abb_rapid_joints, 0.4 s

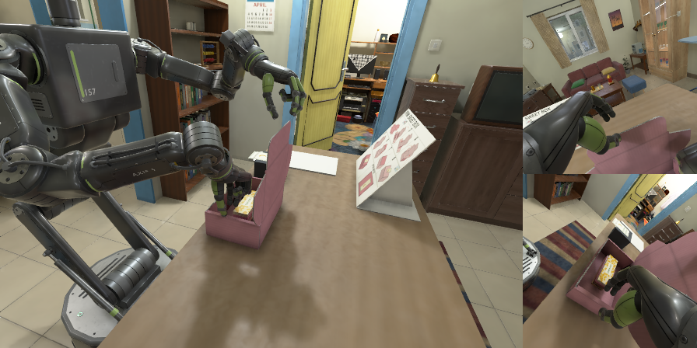R joints 53 24 -41 72 78 -84 -60, 535 -112 881, 5 0 -100, 2 100 0, 31, tips 15 24 125, 24 70 126, 6 70 125, -10 40 66, -22 39 59. L joints 71 21 -52 91 36 -72 58, 623 21 1097, 29 -35 -89, -95 1 -31, 31, tips 15 -24 125, 23 -70 126, 7 -69 125, -10 -40 66, -21 -39 60. Torso joints 419. Base. Camera 762 -591 1240, -26 85 -45, 95 32 5
T_ROB_R: MoveAbsJ [53.0,24.1,-41.2,72.1,78.2,-83.5,-60.2], vmax, fine, tool0;
T_ROB_R: g_MoveTo 31.4;
T_ROB_R: Set_thumb [15.1,23.6,124.6];
T_ROB_R: Set_index [23.6,70.1,125.7];
T_ROB_R: Set_middle [6.0,69.9,125.1];
T_ROB_R: Set_ring [-10.1,40.3,65.9];
T_ROB_R: Set_little [-21.5,38.8,59.4];
T_ROB_L: MoveAbsJ [71.1,20.7,-52.4,90.9,35.8,-72.0,58.4], vmax, fine, tool0;
T_ROB_L: g_MoveTo 30.8;
T_ROB_L: Set_thumb [15.2,-24.0,124.6];
T_ROB_L: Set_index [23.3,-70.1,125.8];
T_ROB_L: Set_middle [6.7,-69.5,125.4];
T_ROB_L: Set_ring [-9.9,-39.9,66.2];
T_ROB_L: Set_little [-21.3,-38.9,59.5];
Set_torso [418.5];
Set_base [0.0,0.0,0.0];

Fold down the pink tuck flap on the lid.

T_ROB_R: MoveAbsJ [50.4,23.6,-41.8,69.8,77.4,-80.7,-63.3], vmax, fine, tool0;
T_ROB_R: g_MoveTo 16.1;
T_ROB_R: Set_thumb [15.2,31.9,124.6];
T_ROB_R: Set_index [23.6,60.6,125.8];
T_ROB_R: Set_middle [6.0,62.2,125.1];
T_ROB_R: Set_ring [-10.2,40.4,66.3];
T_ROB_R: Set_little [-20.9,38.8,59.4];
T_ROB_L: MoveAbsJ [69.5,23.5,-58.2,92.4,34.5,-66.8,62.9], vmax, fine, tool0;
T_ROB_L: g_MoveTo 15.1;
T_ROB_L: Set_thumb [15.4,-32.3,124.6];
T_ROB_L: Set_index [23.3,-59.6,125.8];
T_ROB_L: Set_middle [6.7,-61.8,125.4];
T_ROB_L: Set_ring [-9.9,-39.9,66.3];
T_ROB_L: Set_little [-20.7,-39.0,59.8];
Set_base [0.0,0.1,0.0];
